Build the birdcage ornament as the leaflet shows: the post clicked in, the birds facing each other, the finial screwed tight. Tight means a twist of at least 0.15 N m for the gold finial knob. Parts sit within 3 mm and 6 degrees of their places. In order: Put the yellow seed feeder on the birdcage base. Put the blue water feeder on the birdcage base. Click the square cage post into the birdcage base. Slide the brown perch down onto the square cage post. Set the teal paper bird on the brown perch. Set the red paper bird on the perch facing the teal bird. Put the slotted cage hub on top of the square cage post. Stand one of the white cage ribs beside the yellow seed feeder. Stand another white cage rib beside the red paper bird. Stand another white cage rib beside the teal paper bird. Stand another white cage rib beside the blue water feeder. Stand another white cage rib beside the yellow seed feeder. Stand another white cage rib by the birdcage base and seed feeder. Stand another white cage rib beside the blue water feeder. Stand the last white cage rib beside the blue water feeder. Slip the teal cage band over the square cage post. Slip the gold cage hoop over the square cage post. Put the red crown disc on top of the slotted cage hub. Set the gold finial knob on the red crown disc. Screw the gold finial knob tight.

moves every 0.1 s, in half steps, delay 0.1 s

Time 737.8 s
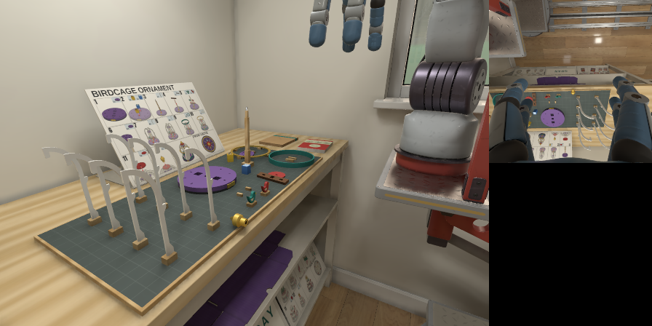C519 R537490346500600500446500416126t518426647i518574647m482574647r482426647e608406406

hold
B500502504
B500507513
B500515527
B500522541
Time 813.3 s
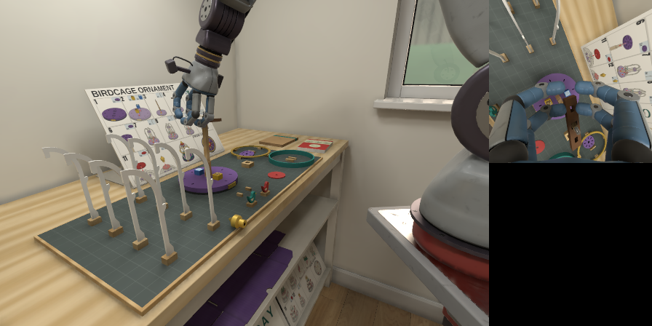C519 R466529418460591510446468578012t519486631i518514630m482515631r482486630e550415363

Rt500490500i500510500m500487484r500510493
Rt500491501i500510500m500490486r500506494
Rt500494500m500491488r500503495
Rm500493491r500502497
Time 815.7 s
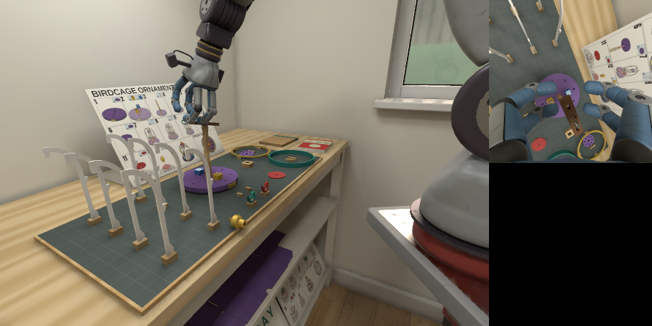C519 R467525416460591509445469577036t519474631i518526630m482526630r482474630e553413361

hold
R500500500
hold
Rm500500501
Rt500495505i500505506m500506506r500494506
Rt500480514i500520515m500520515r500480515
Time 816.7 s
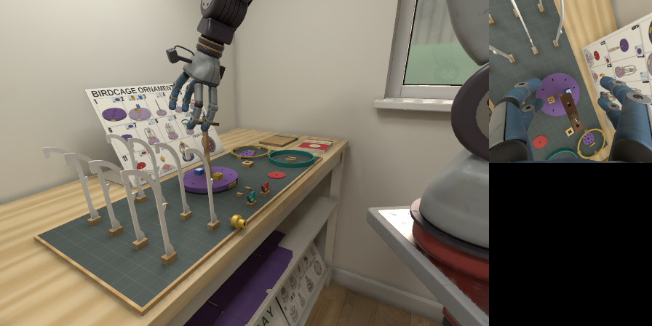C519 R467524416460591509445469577104t519441648i518561648m482561648r482439648e553413361

hold
hold
R501498504500498492500t500502500i500499500m500498500r500501500
R505496510502496482500t500506500i500495500m500494500r500505500
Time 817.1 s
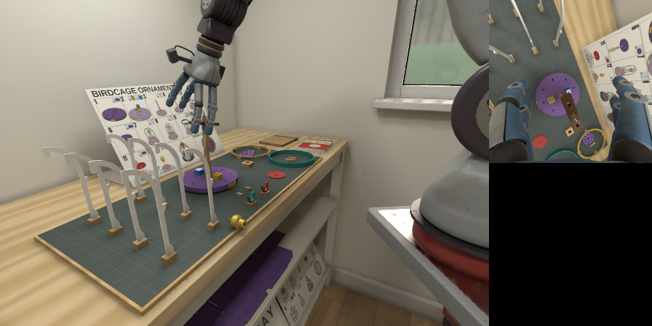C519 R467524416462592509444470577126t519427647i518573647m482574647r482427647e552413361

R509494518503492465500t500509500i500492500m500492500r500508500
R515492526505488451500t500511499i500490499m500490499r500510499
R521490534510480436500t500509499i500490499m500490499r500510499
R525488539515476427500t500507500i500490500m500490500r500510500
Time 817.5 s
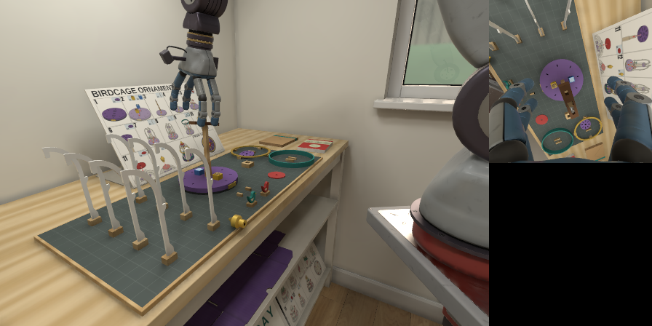C519 R471523420486599509433484572109t519438647i518563647m482563647r482437647e548415363

R522490536518474428500t500505500i500490500m500490500r500510500
R518492531519474439500t500505500i500489500m500489500r500511500
R514494521514478456500t500506500i500489500m500488500r500511500
R510498514511486472500t500507500i500489500m500488500r500511500
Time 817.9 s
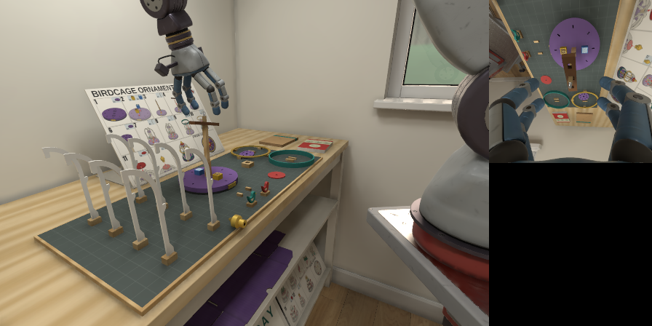C519 R476520427528593522419510558089t519445647i518551647m482551647r482449647e534424367

R505498506507492485500t500508500i500489500m500488500r500512500
Rt500508500i500488500m500488500r500512500
R500500500t500508500i500488500m500488500r500512500
Rt500508500i500488500m500488500r500512500
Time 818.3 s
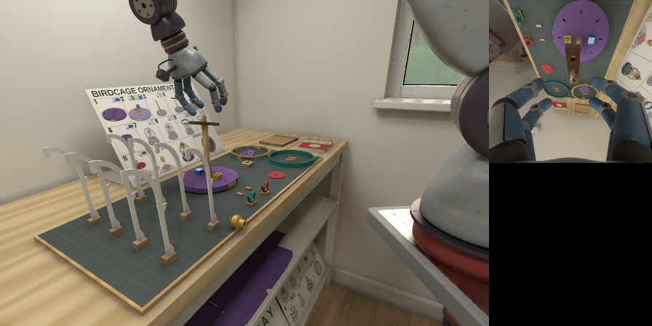C519 R477520429535590527417516554067t519455647i518538647m482537647r482463647e530426367

Rt500509500i500488500m500488500r500512500
Rt500510500i500493500m500495500r500507500
Rt500510500i500495500m500495500r500505500
Rt500511500i500496500m500496500r500504500
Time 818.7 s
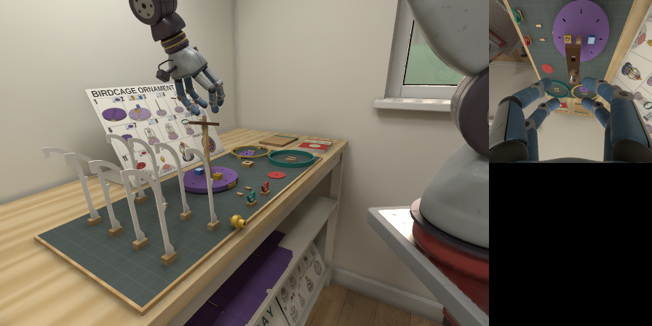C519 R477520429535590527417516554043t519466647i518526647m482526647r482475647e530426367

Ri500499500m500499500r500501500
Rt500506498i500489497m500489497r500511497
R500504500t500501500i500499500m500499500r500501500
R499512497503498503500t500503500
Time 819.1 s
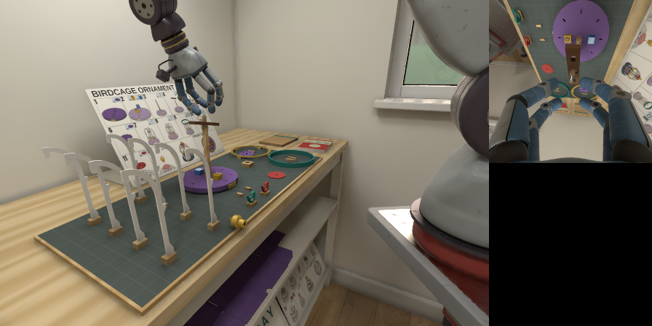C519 R477520429535590527417516554027t519476646i518520646m482519646r482481646e530426367

R499522497506498506500t500509498i500490497m500490497r500510497
R499532496508498507500t500500501i500502500m500502500r500498500
R499536497508498507500t500499501m500503501
R499526497r500493502
